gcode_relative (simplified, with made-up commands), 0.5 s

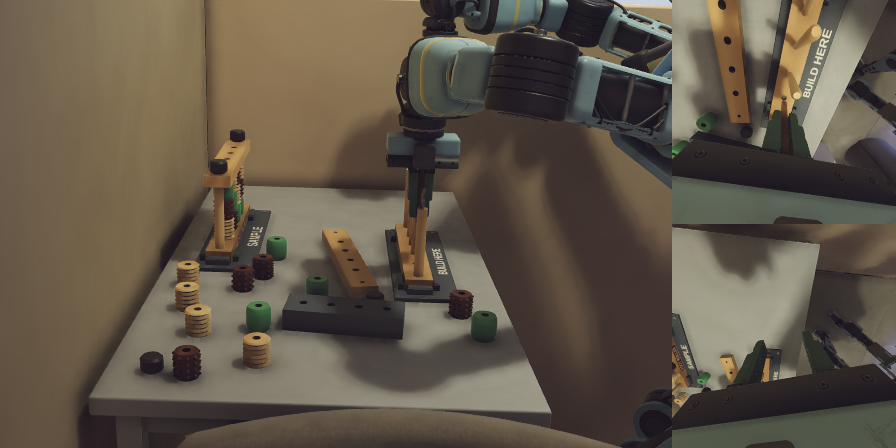R 605 -20 221, 0 1 -100, -65 -76 -1, 50. L 457 336 122, 0 0 -100, -85 -52 0, 9. Base. Camera -85 1475 504, 50 -81 -31, -85 -53 3

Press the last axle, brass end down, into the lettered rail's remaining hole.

T2 G91 G1 X-0.5 Y-0.3 Z-31.8 A0.0 B0.0 C0.0 S0.0
